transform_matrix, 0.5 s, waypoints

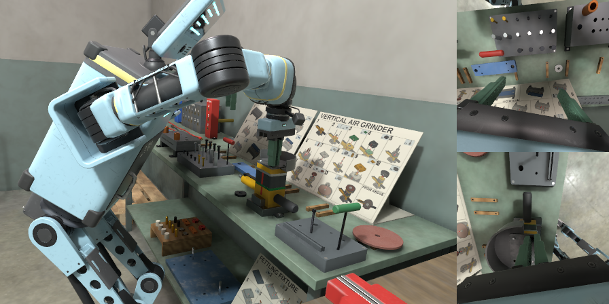R 491 -119 161, 1 0 -100, -70 -71 -1, 8. L 347 386 255, 2 1 -100, -21 98 0, 106. Base. Camera 379 -1048 407, -2 97 -24, 100 3 7
right matrix: 0.713 -0.701 0.011 0.491 -0.701 -0.713 -0.001 -0.119 0.008 -0.007 -1.000 0.161; gripper: 0.008
left matrix: -0.978 -0.210 0.015 0.347 -0.210 0.978 0.006 0.386 -0.016 0.003 -1.000 0.255; gripper: 0.106
base: 0.000 0.000 0.000

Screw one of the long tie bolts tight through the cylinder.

right matrix: 0.992 0.129 0.003 0.490 0.129 -0.992 -0.014 -0.119 0.002 0.014 -1.000 0.161; gripper: 0.018
